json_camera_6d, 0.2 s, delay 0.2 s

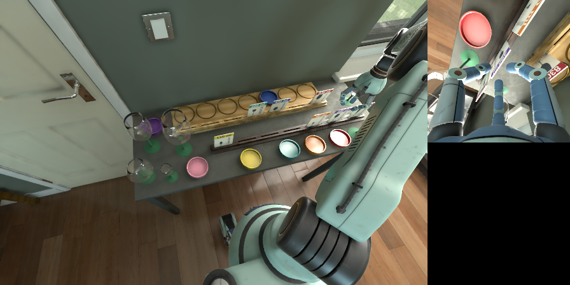R 587 -167 737, 1 52 86, -24 -83 51, 33, tips 0 -25 147, 21 12 146, -21 12 147. Base. Head -14 62. Camera 717, 0 -47 -88
{"arm": {"position": [0.587, -0.167, 0.737], "rotation": [-0.972, 0.210, -0.110, -0.236, -0.830, 0.505], "gripper": 0.033, "thumb": [0.000, -0.025, 0.147], "index": [0.021, 0.012, 0.146], "middle": [-0.021, 0.012, 0.147]}, "base": [0.000, 0.000, 0.000], "head": [-0.240, 1.086]}

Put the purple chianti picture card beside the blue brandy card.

{"arm": {"position": [0.587, -0.163, 0.743], "rotation": [-0.972, 0.209, -0.110, -0.236, -0.829, 0.506], "gripper": 0.033, "thumb": [0.000, -0.025, 0.147], "index": [0.020, 0.012, 0.147], "middle": [-0.020, 0.012, 0.146]}, "base": [0.000, 0.000, 0.000], "head": [-0.238, 1.086]}
